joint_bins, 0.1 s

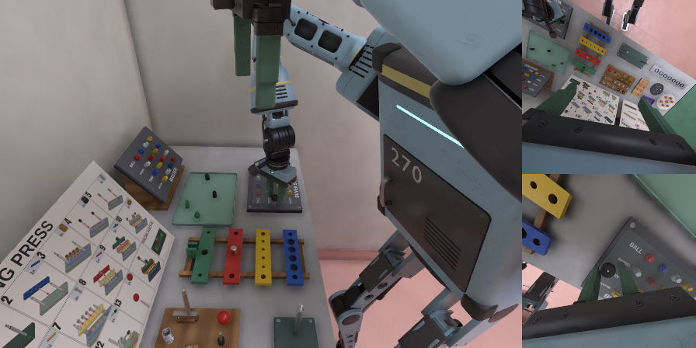R joints -40 144 3 135 53 -27 -114, 284 -320 55, 0 0 -100, 56 -83 0, 31. L joints 136 3 -73 69 -69 115 -105, 432 -13 524, 0 0 -100, 0 100 0, 110. Torso joints 469. Base. Camera 512 332 632, -22 -78 -58, -97 25 2

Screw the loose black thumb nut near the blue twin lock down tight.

128 128 128 128 128 128 128 6 128 128 128 128 128 128 128 255 128 128 128 128
